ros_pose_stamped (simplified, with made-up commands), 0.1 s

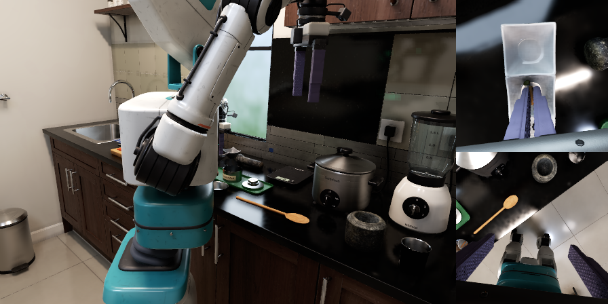R 372 30 432, 0 0 -100, 0 -100 0, 128. L 183 801 42, 0 1 -100, 53 -85 0, 6. Base. Camera 125 -754 511, 6 96 -29, 100 -6 2
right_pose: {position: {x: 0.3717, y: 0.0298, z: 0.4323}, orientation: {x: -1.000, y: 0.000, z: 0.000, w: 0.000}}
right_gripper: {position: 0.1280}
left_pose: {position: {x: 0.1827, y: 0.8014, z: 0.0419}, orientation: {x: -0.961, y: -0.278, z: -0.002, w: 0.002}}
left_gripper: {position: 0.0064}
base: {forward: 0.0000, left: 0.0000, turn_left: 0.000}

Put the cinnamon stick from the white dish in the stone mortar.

right_pose: {position: {x: 0.3715, y: 0.0294, z: 0.4324}, orientation: {x: -1.000, y: 0.000, z: 0.000, w: 0.001}}
left_pose: {position: {x: 0.1884, y: 0.7897, z: 0.0750}, orientation: {x: -0.961, y: -0.278, z: -0.001, w: 0.002}}
left_gripper: {position: 0.0052}
